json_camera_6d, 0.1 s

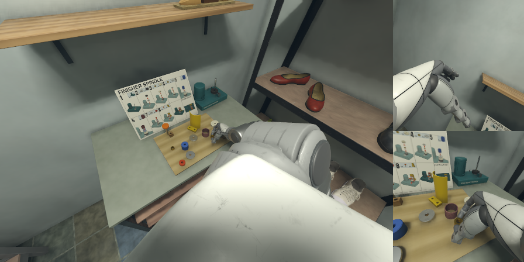R 88 35 778, -47 53 71, 9 -77 63, 7, tips 17 34 122, 18 68 123, 7 47 74, -11 44 65. L -426 -15 157, 8 -42 90, 95 29 5, 104, tips 9 10 133, 25 -112 135, 6 -113 135, -11 -113 131. Base. Head -53 50. Camera 673, 0 -64 -77
{"right": {"position": [0.088, 0.035, 0.778], "rotation": [-0.879, -0.360, -0.311, 0.091, -0.768, 0.634], "gripper": 0.007, "thumb": [0.017, 0.034, 0.122], "index": [0.018, 0.068, 0.123], "middle": [0.007, 0.047, 0.074], "ring": [-0.011, 0.044, 0.065]}, "left": {"position": [-0.426, -0.015, 0.157], "rotation": [0.287, -0.856, -0.430, 0.954, 0.294, 0.050], "gripper": 0.104, "thumb": [0.009, 0.010, 0.133], "index": [0.025, -0.112, 0.135], "middle": [0.006, -0.113, 0.135], "ring": [-0.011, -0.113, 0.131]}, "base": [0.000, 0.000, 0.000], "head": [-0.921, 0.880]}

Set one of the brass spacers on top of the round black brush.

{"right": {"position": [0.092, -0.012, 0.795], "rotation": [-0.875, -0.390, -0.286, 0.134, -0.764, 0.631], "gripper": 0.000, "thumb": [0.017, 0.037, 0.121], "index": [0.018, 0.065, 0.122], "middle": [0.007, 0.047, 0.074], "ring": [-0.011, 0.044, 0.065]}, "left": {"position": [-0.426, -0.016, 0.158], "rotation": [0.287, -0.856, -0.429, 0.954, 0.295, 0.050], "gripper": 0.104, "thumb": [0.009, 0.010, 0.133], "index": [0.025, -0.112, 0.135], "middle": [0.006, -0.113, 0.135], "ring": [-0.011, -0.113, 0.131]}, "base": [0.000, 0.000, 0.000], "head": [-0.921, 0.880]}
